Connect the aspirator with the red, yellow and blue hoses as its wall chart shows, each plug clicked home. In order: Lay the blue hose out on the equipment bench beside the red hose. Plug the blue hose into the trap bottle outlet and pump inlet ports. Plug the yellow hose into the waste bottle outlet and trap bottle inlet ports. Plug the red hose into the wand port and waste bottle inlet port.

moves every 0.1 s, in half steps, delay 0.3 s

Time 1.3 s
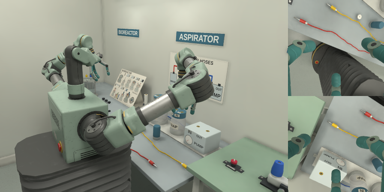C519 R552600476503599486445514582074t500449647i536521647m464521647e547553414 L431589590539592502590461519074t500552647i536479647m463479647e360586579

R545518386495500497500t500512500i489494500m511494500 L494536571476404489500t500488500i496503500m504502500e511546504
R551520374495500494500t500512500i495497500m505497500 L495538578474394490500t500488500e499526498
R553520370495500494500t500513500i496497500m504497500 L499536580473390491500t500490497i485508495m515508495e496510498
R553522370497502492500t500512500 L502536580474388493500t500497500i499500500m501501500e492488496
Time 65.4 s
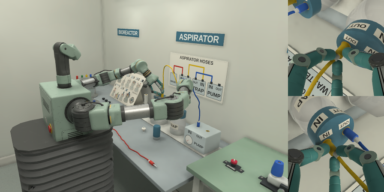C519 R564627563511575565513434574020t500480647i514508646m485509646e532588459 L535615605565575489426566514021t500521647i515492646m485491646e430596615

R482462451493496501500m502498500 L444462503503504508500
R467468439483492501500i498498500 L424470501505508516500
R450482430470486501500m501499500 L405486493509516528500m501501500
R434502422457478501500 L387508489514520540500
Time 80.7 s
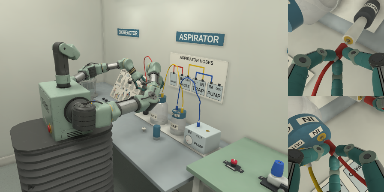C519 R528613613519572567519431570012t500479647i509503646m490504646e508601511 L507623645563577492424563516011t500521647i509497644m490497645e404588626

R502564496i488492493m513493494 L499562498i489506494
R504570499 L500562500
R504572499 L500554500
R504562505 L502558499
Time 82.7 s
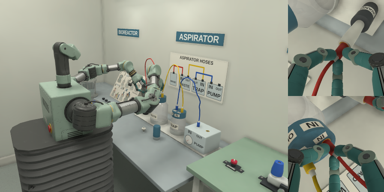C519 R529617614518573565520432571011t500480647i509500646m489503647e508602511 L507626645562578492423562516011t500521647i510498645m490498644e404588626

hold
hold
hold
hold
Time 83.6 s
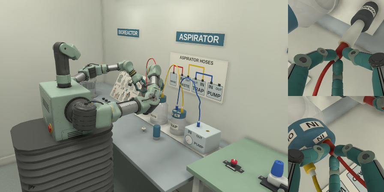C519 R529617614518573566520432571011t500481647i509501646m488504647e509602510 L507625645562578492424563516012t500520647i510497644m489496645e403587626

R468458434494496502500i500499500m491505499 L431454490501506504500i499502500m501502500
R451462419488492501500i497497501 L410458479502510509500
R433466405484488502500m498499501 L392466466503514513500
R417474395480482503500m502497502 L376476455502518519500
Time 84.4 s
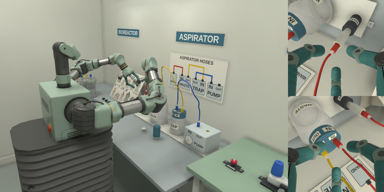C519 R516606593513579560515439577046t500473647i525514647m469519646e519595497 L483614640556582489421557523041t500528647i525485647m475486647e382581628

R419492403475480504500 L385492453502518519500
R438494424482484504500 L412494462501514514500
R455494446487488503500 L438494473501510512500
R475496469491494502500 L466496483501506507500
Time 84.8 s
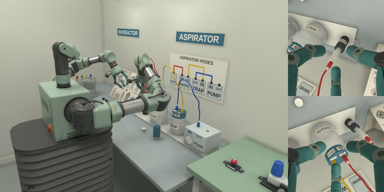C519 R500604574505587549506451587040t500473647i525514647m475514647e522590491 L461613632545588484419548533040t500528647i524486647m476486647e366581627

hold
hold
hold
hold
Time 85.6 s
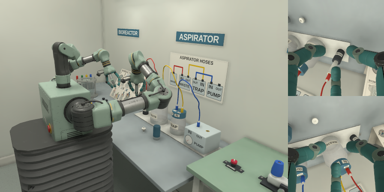C519 R492604566500591542501458591040t500473647i525514647m476514647e522587490 L450612628538591482418542538040t500528647i524486647m476486647e362581626

hold
R499498498
hold
hold
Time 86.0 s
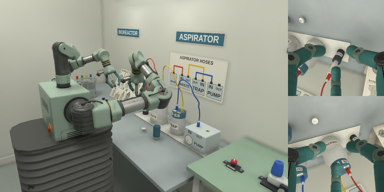C519 R492604566500591542501458591040t500473647i525514647m476514647e522587490 L450612628538591482418542538040t500528647i524486647m476486647e362581626

hold
hold
hold
hold
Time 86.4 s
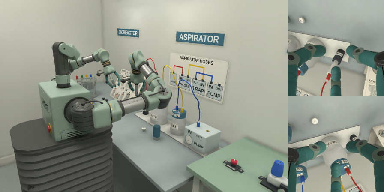C519 R492604566500591542501458591040t500473647i525514647m476514647e522587490 L450612628538591482418542538040t500528647i524486647m476486647e362581626

done
